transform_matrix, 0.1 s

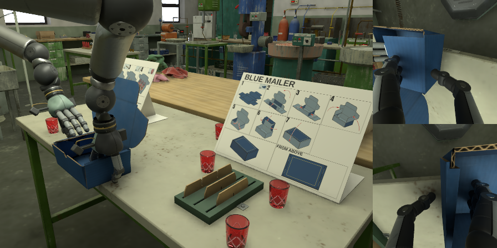R 461 -142 797, 5 -2 -100, 1 100 -2, 68, tips 0 -7 144, 23 79 144, 0 78 144, -23 78 144. L 461 110 849, 5 -53 -84, 2 85 -53, 59, tips 0 1 140, 23 -77 146, 0 -76 146, -23 -78 145. Base. Camera 99 -823 1220, 65 68 -33, 72 -69 -1
right matrix: -0.999 0.007 0.048 0.461 0.006 1.000 -0.020 -0.142 -0.048 -0.019 -0.999 0.797; gripper: 0.068; thumb: 0.000 -0.007 0.144; index: 0.023 0.079 0.144; middle: 0.000 0.078 0.144; ring: -0.023 0.078 0.144
left matrix: -0.999 0.023 0.047 0.461 -0.006 0.846 -0.534 0.110 -0.052 -0.533 -0.844 0.849; gripper: 0.059; thumb: 0.000 0.001 0.140; index: 0.023 -0.077 0.146; middle: 0.000 -0.076 0.146; ring: -0.023 -0.078 0.145
base: 0.000 0.000 0.000

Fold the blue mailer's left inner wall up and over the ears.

right matrix: -0.998 0.015 0.055 0.460 0.011 0.998 -0.069 -0.144 -0.056 -0.068 -0.996 0.788; gripper: 0.065; thumb: 0.000 -0.009 0.145; index: 0.023 0.071 0.148; middle: 0.000 0.073 0.147; ring: -0.023 0.076 0.146
left matrix: -0.998 0.018 0.058 0.461 -0.002 0.942 -0.335 0.100 -0.060 -0.334 -0.941 0.840; index: 0.023 -0.079 0.144; middle: 0.000 -0.077 0.145; ring: -0.023 -0.076 0.146
